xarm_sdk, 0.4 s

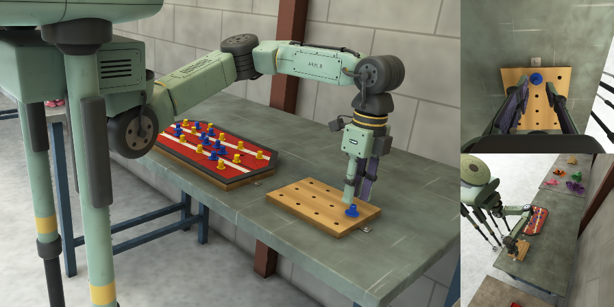R 576 -328 70, 0 1 -100, -100 2 0, 32. Base. Camera -132 -711 446, 63 68 -37, 75 -66 6
arm.set_servo_cartesian([576.1, -328.2, 70.3, 179.8, 0.6, -91.2])
arm.set_gripper_position(229)
base.move(0.0, 0.0, 0.0)

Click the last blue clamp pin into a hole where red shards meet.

arm.set_servo_cartesian([577.1, -330.3, 64.1, 180.1, 0.1, -90.9])
base.move(0.2, 0.0, 0.0)
